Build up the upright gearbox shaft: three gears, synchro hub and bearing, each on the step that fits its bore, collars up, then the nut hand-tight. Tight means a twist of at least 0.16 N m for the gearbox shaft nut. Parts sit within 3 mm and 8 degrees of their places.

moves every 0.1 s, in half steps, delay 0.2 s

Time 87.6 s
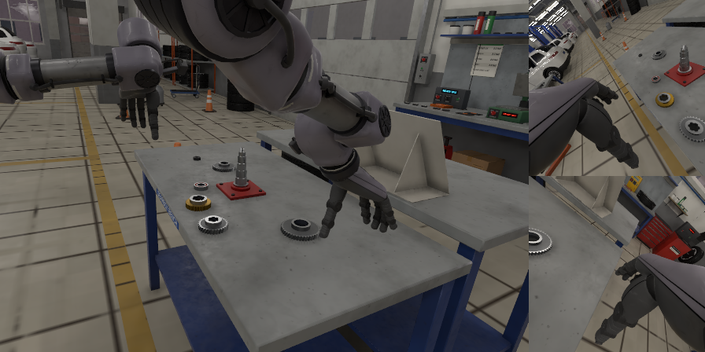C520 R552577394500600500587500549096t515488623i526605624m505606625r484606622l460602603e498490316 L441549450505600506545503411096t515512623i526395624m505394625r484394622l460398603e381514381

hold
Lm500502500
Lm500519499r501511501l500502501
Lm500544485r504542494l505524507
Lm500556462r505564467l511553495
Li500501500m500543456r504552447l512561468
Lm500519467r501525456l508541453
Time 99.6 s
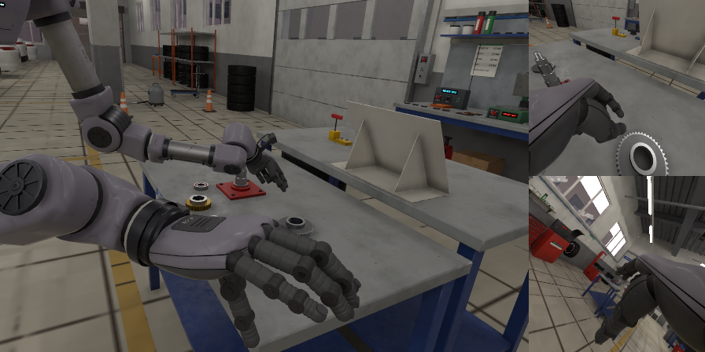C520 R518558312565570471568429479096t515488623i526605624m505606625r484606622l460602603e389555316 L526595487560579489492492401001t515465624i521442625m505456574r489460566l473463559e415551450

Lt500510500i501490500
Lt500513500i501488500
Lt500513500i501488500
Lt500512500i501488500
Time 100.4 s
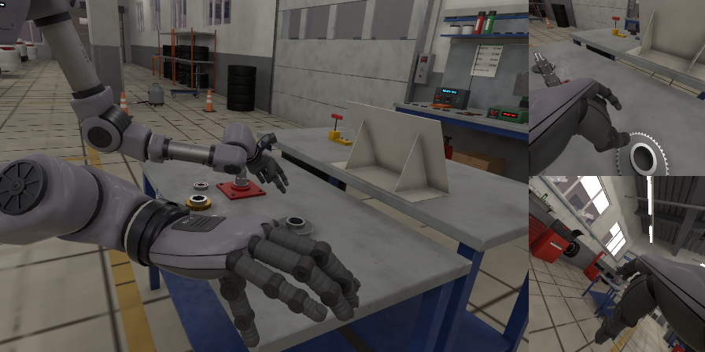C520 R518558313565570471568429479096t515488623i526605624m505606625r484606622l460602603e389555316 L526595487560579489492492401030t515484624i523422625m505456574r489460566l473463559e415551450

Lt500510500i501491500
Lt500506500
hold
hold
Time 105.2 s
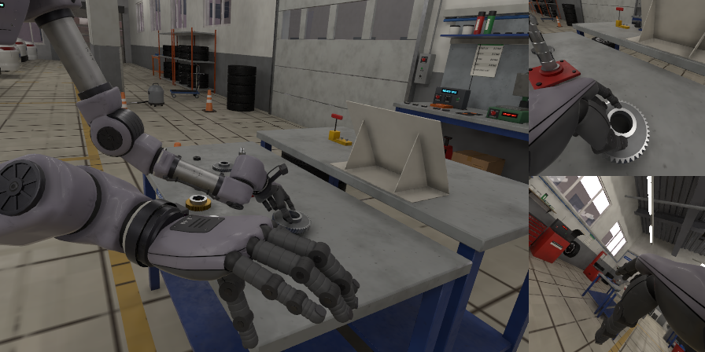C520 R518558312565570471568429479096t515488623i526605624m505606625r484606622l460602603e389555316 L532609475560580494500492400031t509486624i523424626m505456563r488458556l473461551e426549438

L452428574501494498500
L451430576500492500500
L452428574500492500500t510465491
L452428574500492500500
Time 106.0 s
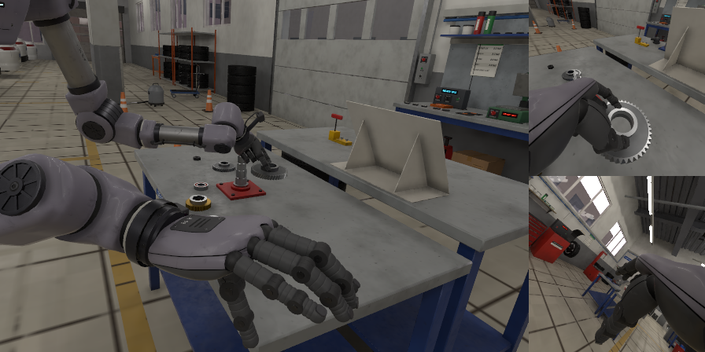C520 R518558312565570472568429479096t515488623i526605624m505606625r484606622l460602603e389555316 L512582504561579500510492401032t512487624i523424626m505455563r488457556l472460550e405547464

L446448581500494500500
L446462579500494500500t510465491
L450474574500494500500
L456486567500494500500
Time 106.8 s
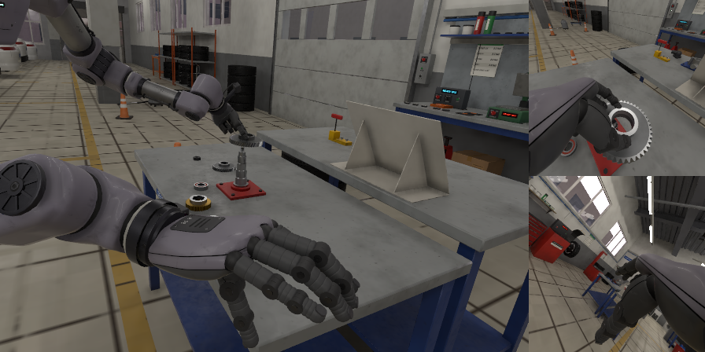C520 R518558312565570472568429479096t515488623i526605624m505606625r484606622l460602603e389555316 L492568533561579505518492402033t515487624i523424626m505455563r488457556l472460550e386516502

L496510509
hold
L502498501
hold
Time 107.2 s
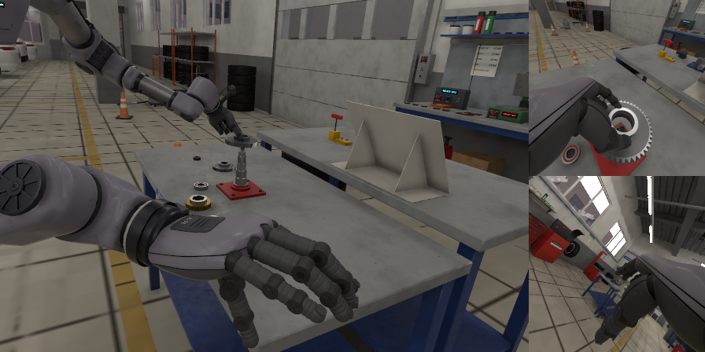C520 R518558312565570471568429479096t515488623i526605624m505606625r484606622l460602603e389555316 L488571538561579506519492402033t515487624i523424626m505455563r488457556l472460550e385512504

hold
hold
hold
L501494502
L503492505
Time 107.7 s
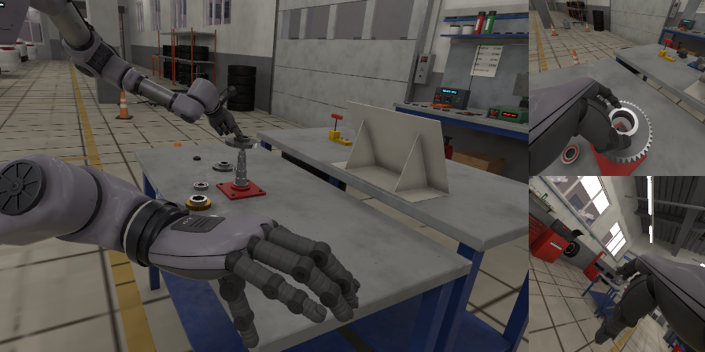C520 R518558312565570471568429479096t515488623i526605624m505606625r484606622l460602603e389555316 L489572538561579506519493402033t515487624i523424626m505455563r488457556l472460550e385513504

hold
L501494502
hold
hold
L504496501
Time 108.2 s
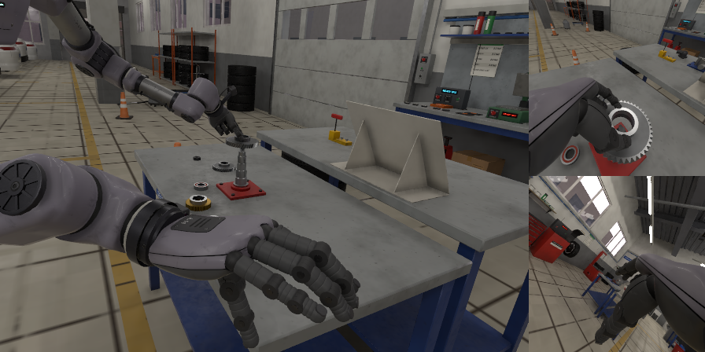C520 R518558312565570471568429479096t515488623i526605624m505606625r484606622l460602603e389555316 L489571539561579506519493402033t515487624i523424626m505455563r488457556l472460550e385513504

L506502502
L504514501
L502524501
L500530500
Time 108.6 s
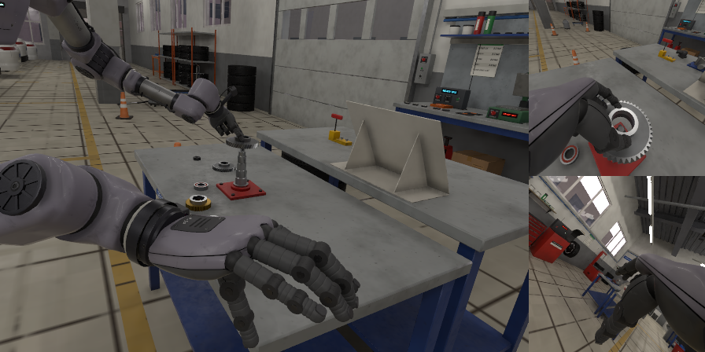C520 R518558312565570471568429479096t515488623i526605624m505606625r484606622l460602603e389555316 L489572538561579506519493402033t515487624i523424626m505455563r488457556l472460550e386515503

L499528502
L499528502
L501528502
L500530500
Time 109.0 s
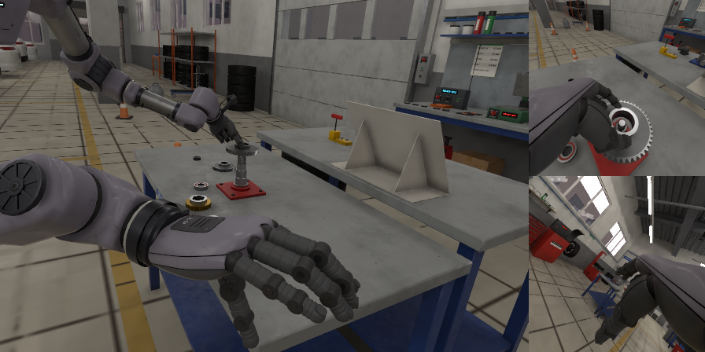C520 R518558312565570471568429479096t515488623i526605624m505606625r484606622l460602603e389555316 L489579538560579506519492402033t515487624i523424626m505455563r488457556l472460550e386523497

L499528502
L499530502
L501528502
L499528502
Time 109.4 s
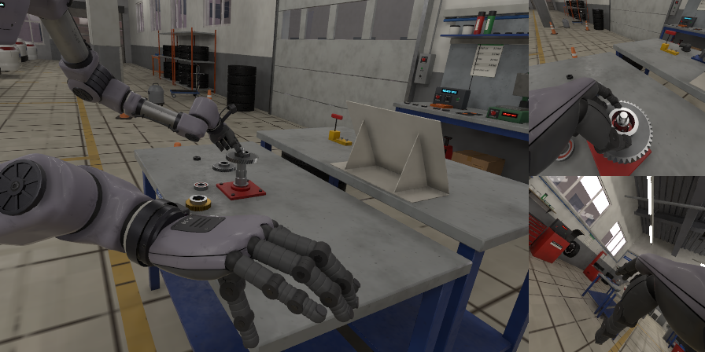C520 R518558312565570471568429479096t515488623i526605624m505606625r484606622l460602603e389555316 L489585538560579506519492402033t515487624i523424626m505455563r488457556l472460550e388529492

L499528502
L499530502
L502530501
L501528502
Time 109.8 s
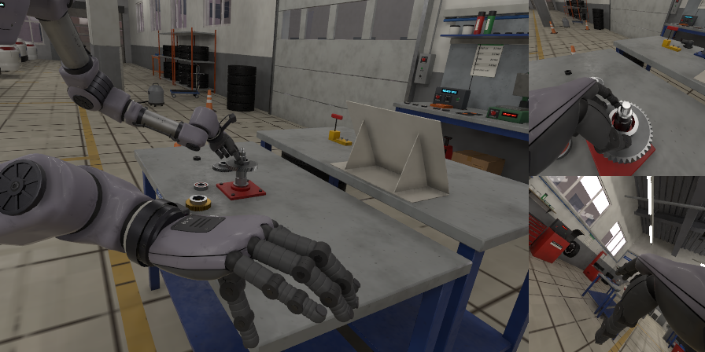C520 R518558312565570471568429479096t515488623i526605624m505606625r484606622l460602603e389555316 L489593539561579506519493402033t515487624i523424626m505455563r488457556l472460550e390534487

L499528502
L499528502
L499528502
L499524502
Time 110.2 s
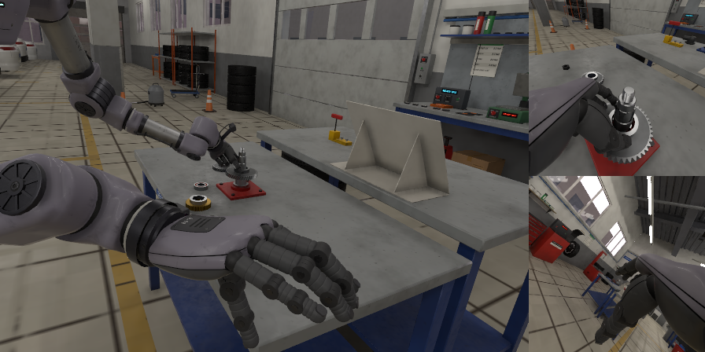C520 R518558312565570471568429479096t515488623i526605624m505606625r484606622l460602603e389555316 L490601538561579506519493402033t515487624i523424626m505455563r488457556l472460550e393538482

L499518502
L501510502
L501506502
hold
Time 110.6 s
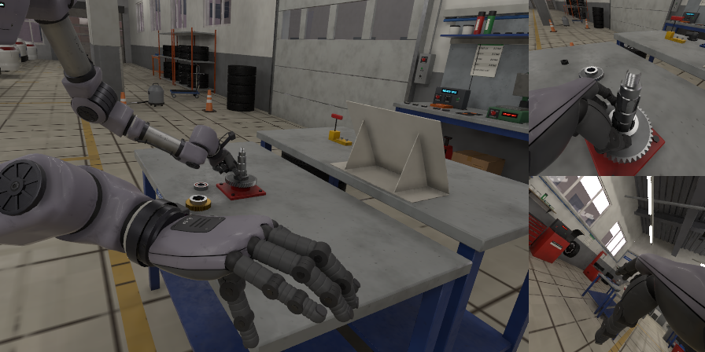C520 R518558312565570471568429479096t515488623i526605624m505606625r484606622l460602603e389555316 L489607538561579506519493402033t515487624i523424626m505455563r488457556l472460550e396540479

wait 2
L501498502t503481497i498518496
Lt500499500i500501500
L501496502t500501500i500499500
hold
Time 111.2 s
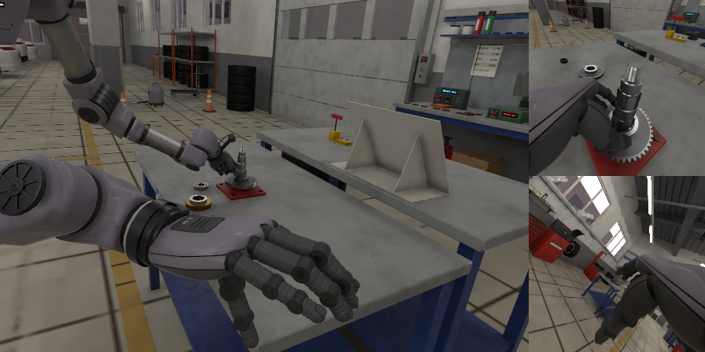C520 R518558312565570471568429479096t515488623i526605624m505606625r484606622l460602603e389555316 L489608539561579506519493402033t515488624i523424626m505455563r488457556l472460550e396541478

L500496500t501500500i500499500
L498496499t501500500i500499500
L496488501t501504500i500495500m500500501
L490482497t501506500i501492500m500501505r500502504l500501504
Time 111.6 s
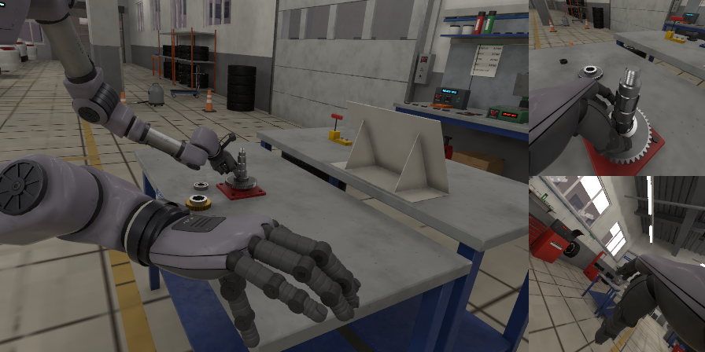C520 R518558312565570471568429479096t515488623i526605624m505606625r484606622l460602603e389555316 L490607539561579506519493402037t515490624i523421626m505455563r488457556l472460550e396540478

L477476486499504502500t500507500i501490500m500500506r500503506
L466472473499508502500t500507500i501490500m500500506r500503507l500501504
L457476452499512502500i501494500m500500506r500501506l500501505
L460484432499518504500m500501505r500500504
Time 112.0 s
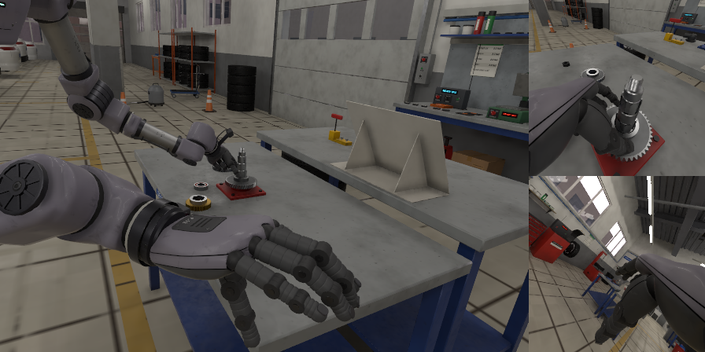C520 R518558312565570471568429479096t515488623i526605624m505606625r484606622l460602603e389555316 L487603537560580505518493402047t515496625i524413626m505456568r489459560l473461554e392539481

L467492413499522504500l500501504
L476494403499522504500t500499500m500500502r500500501
L483498397499522504500
L487498398499522504500
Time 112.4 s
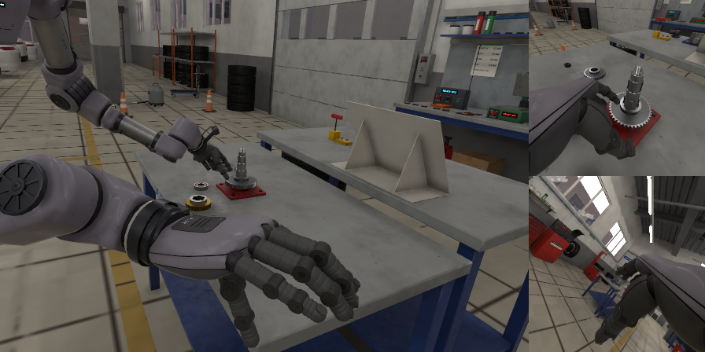C520 R518558313565570471568429479096t515488623i526605624m505606625r484606622l460602603e389555316 L479600522559581498505493400053t515500624i525408626m505457573r489460565l473462559e377534483

L489500398499522504500
L489500398498522506500
L492500397500522506500
L493500399501522504500
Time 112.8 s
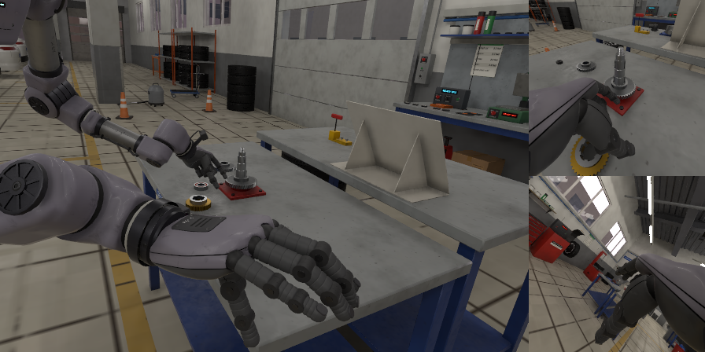C520 R518558313565570471568429479096t515488623i526605624m505606625r484606622l460602603e389555316 L476600500555583489490493401052t515499625i525408626m505456574r489460566l473462559e369537475

L494502405499522504500
L493504414499520504500
L498506427499516502500
L500508436499514502500
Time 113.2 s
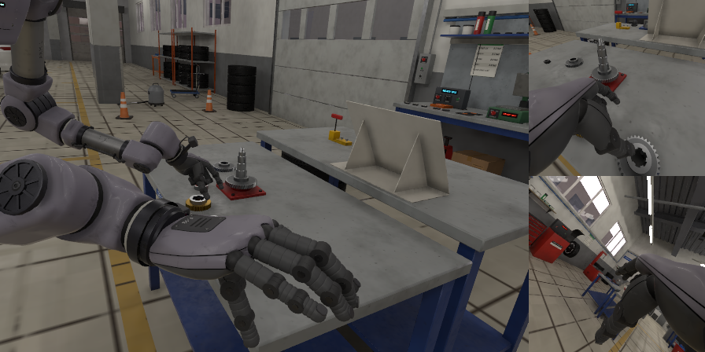C520 R518558312565570471567429479096t515488623i526605624m505606625r484606622l460602603e389555316 L474600481550585482477493403052t515499625i525408626m505456574r489460566l473462559e364543460

L503510449499512502500
L504512460499510502500
L505514474
L504512485500504500500
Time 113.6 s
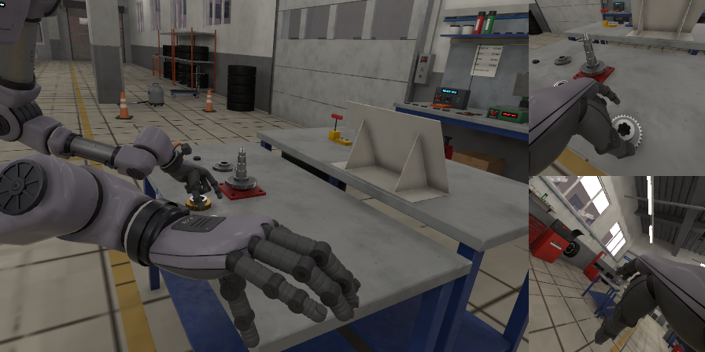C520 R518558312565570471567429479096t515488623i526605624m505606625r484606622l460602603e389555316 L474602466546586477467493406052t515499625i525408626m505456574r489460566l473462559e363547446

L503508495
hold
hold
hold
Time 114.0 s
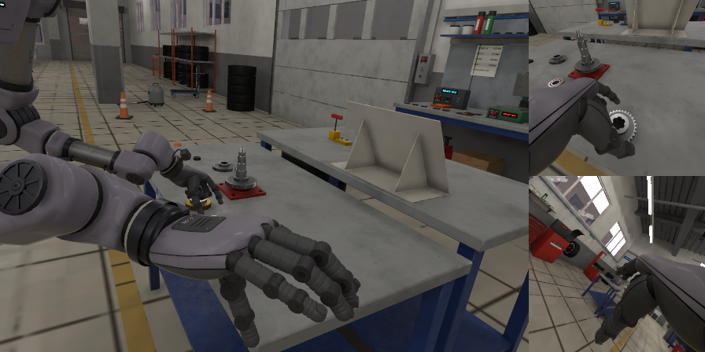C520 R518558313565570471568429479096t515488623i526605624m505606625r484606622l460602603e389555316 L475604463545586476464493407052t515499625i525408626m505456574r489460566l473462559e364548442

hold
hold
L498500499
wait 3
B498502499
B493509496
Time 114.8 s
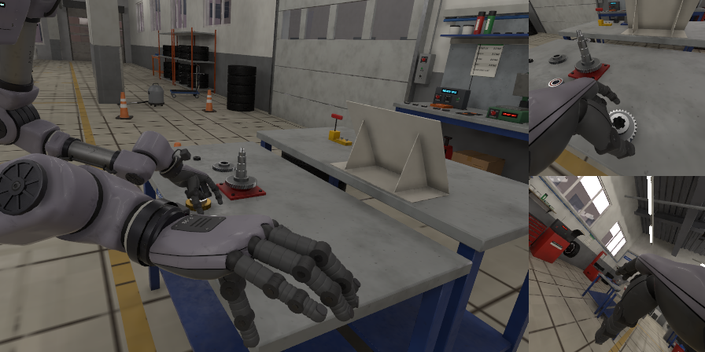C520 R518558312565570471568429479096t515488623i526605624m505606625r484606622l460602603e389555316 L474604463545586476465493407052t515499625i525408626m505456574r489460566l473462559e364548442

L498500501 B486519491
L495500505 B479530487
B473539483
B467546480
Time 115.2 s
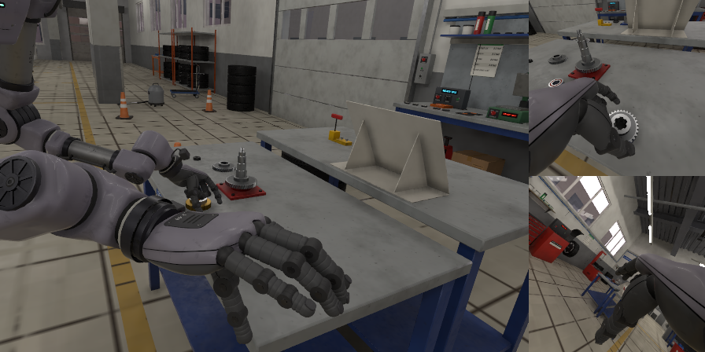C520 R516557313565570471567429479096t515488623i526605624m505606625r484606622l460602603e386555320 L474604464545586476464493407052t515499625i525408626m505456574r489460566l473462559e362548446

B464551478
B462554476
B461556475
B462554476
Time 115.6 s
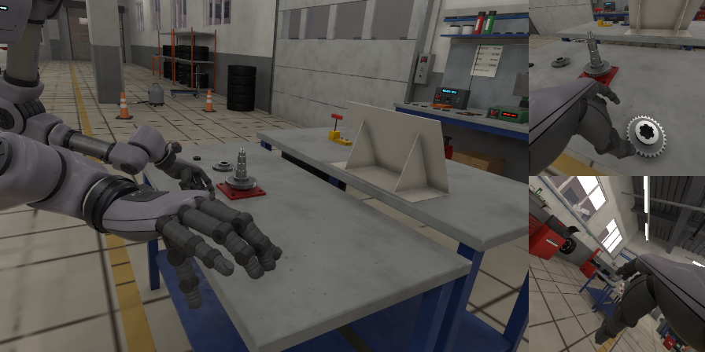C520 R499558326563570467566429475096t515488623i526605624m505606625r484606622l460602603e371555338 L465604479544586473459493409052t515499625i525408626m505456574r489460566l473462559e353548465

B465549478
B469543481
B473537483
B480528487
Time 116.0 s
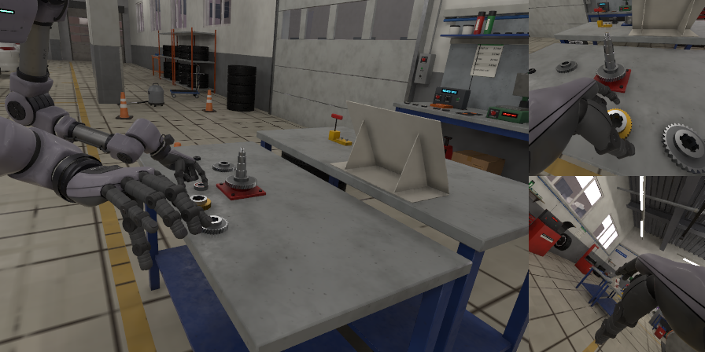C520 R480558342561571463564429470096t515488623i526605624m505606625r484606622l460602603e353555362 L457604497542586470452493412052t515499625i525408626m505456574r489460566l473462559e344548491

B487518492
B494509496
hold
hold
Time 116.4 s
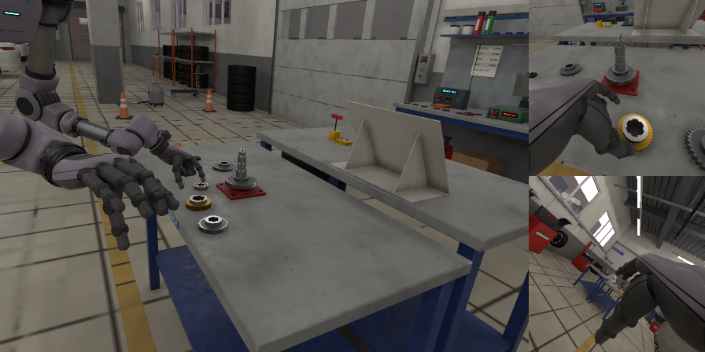C520 R470558351559570461563429468096t515488623i526605624m505606625r484606622l460602603e344555377 L453604507540586469449493414052t515499625i525408626m505456574r489460566l473462559e340548505

hold
hold
hold
hold
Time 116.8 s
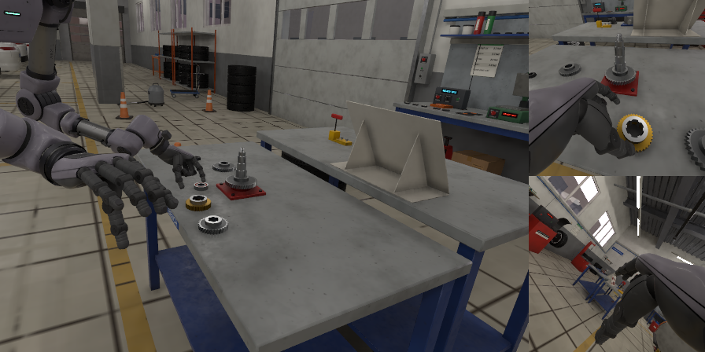C520 R470558350559570460563429468096t515488623i526605624m505606625r484606622l460602603e344555377 L453604507540586468449493415052t515499625i525408626m505456574r489460566l473462559e340548505

L506502493t500499500
L514506487t500496500i500504500
L522514479
L523522477t500496500
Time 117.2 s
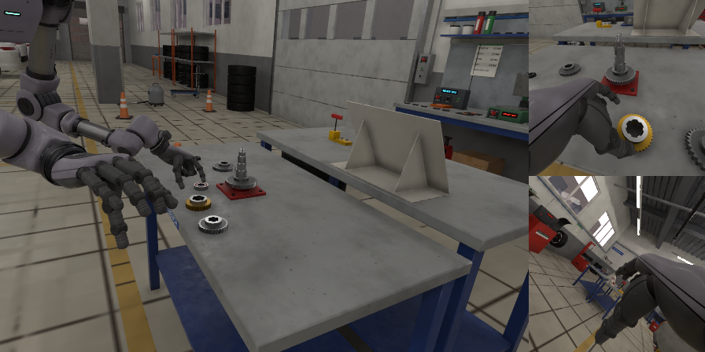C520 R469558351559570460563429468096t515488623i526605624m505606625r484606622l460602603e344555377 L454604506540586468449493415051t515498625i525408626m505456574r489460566l473462559e341548505

L517530484t500496500i500504500
L508536492t500496500i500504500
L505536497t500496500i500504500
L501530498i500504500
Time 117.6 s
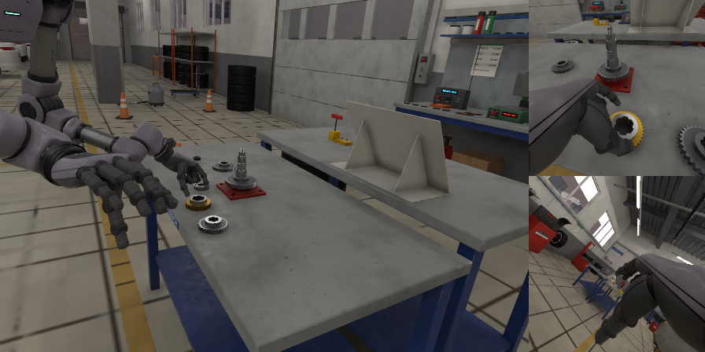C520 R470558351559570460563429468096t515488623i526605624m505606625r484606622l460602603e344555377 L458609502540586468449493415045t515494624i524413626m505456574r489460566l473462559e345550500

L500522500t500497500i500504500
L500514500i500504500
Lt500498500i500505500
L500504500t499497500i499505500
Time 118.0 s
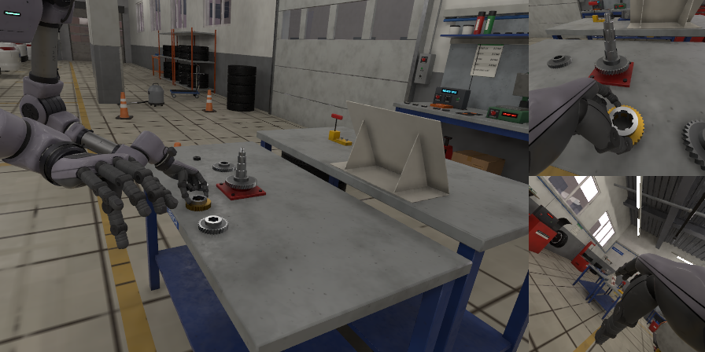C520 R469558351559570460563429468096t515488623i526605624m505606625r484606622l460602603e344555377 L458615502540586468449493415038t516490624i524418626m505456574r489460566l473462559e347551499

hold
Lt500497500i500505500
Lt500502500i499505500
hold
Lt501488499i499512498m500500499r500500499l500500499
Lt502474496i498524494m500500497r500500497l500500498
Lt502464492i497533489
L496504499t503466492m500500497r500500497l500500497
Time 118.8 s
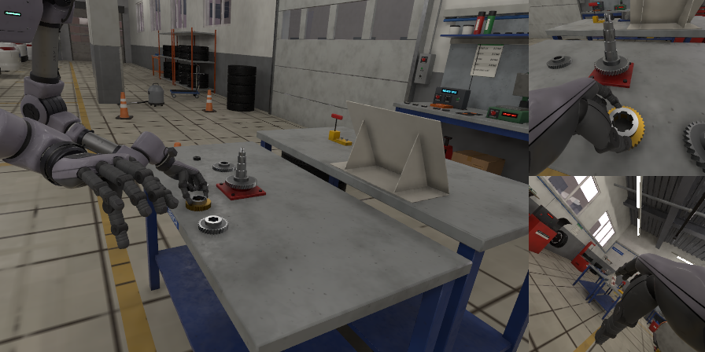C520 R470558351559570460563429468096t515488623i526605624m505606625r484606622l460602603e344555377 L459615502541586469449493415035t515489625i523423626m505456574r489460565l473462559e347551499

L496502499t503465491i497535488m500500497r500500497
L496492499499500502500t504465491m500500497l500500498
L498476501m500500497r500500497l500500498
L506452508
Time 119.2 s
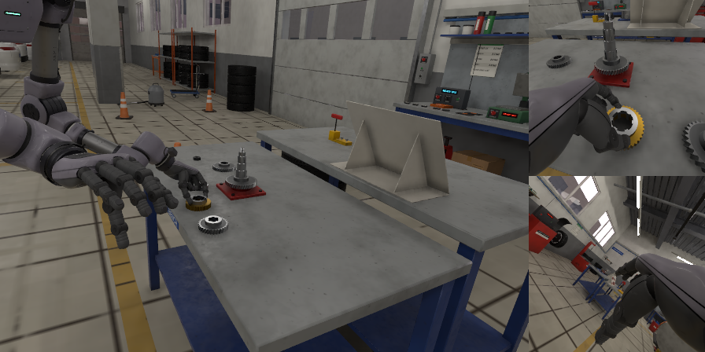C520 R470558351559570460563429468096t515488623i526605624m505606625r484606622l460602603e344555377 L459615502541586468449493415031t514486624i523424626m505456570r489460561l473462556e347551499

L516430517t508465491m500500497r500499497l500499498
L527416530
L535410540
L540404545t509465491m500500497r500499499l500499498
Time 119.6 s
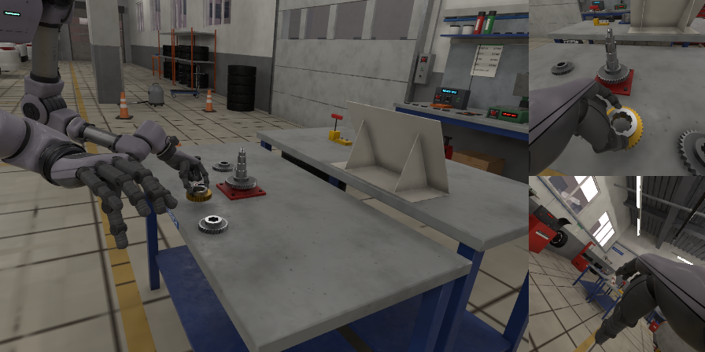C520 R469558351559570460563429468096t515488623i526605624m505606625r484606622l460602603e344555377 L459607504540586468449492414031t510486624i523424626m505456567r489460559l473462554e347551501

L541402548500502500500
L541408548
L543410550t509465491m500499499r500499499l500499499
L548418556
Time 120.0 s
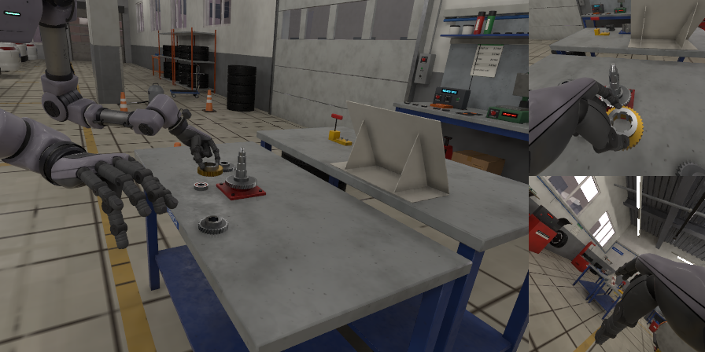C520 R469558351559570460563429468096t515488623i526605624m505606625r484606622l460602603e344555377 L468586513540586468448492415031t512486624i523424626m505456563r488458557l472461552e353549515

L552426561
L554450564
L555468566
L548486560501502498500
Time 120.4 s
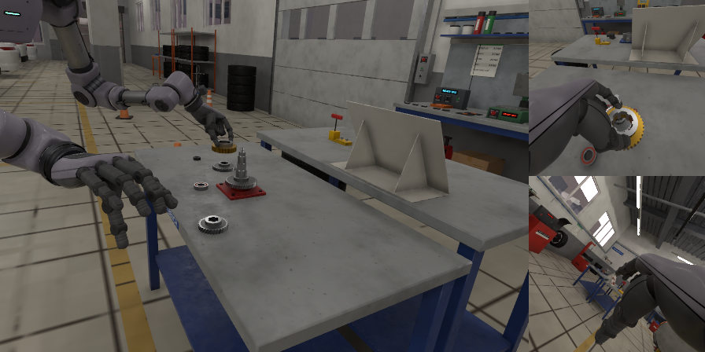C520 R469558351559570460563429468096t515488623i526605624m505606625r484606622l460602603e344555377 L476572523539586468448492415032t514486625i523424626m505455563r488457556l472460551e364540537

L543492550
L533500540
L525504529
L514508518
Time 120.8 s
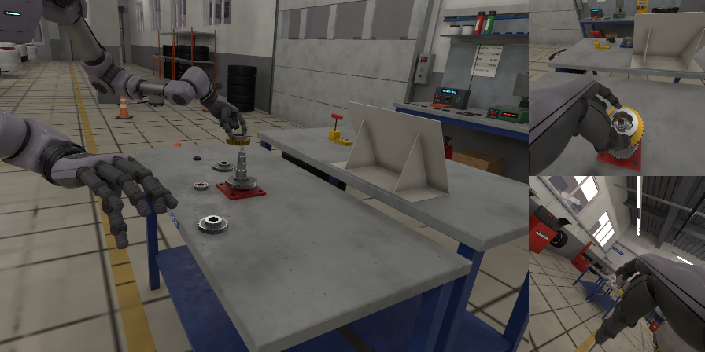C520 R469558351559570460563429468096t515488623i526605624m505606625r484606622l460602603e344555377 L488569537540586467447492416032t514486625i523424626m505455563r488457556l472460551e373530548

L504510507
hold
L500500500
hold
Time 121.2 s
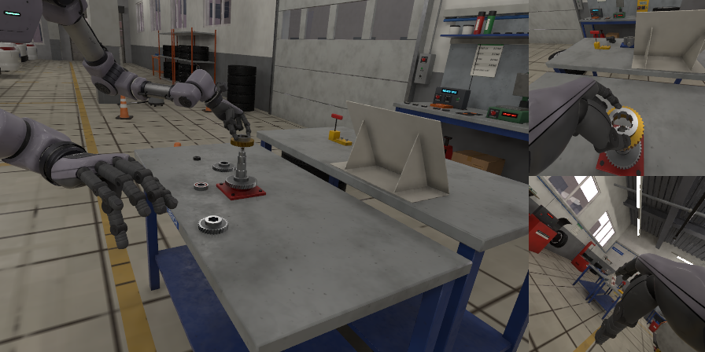C520 R469558351559570460563429468096t515488623i526605624m505606625r484606622l460602603e344555377 L490571540540586467447492416032t514486625i523424626m505455563r488457556l472460551e376531548

hold
hold
hold
L502496501
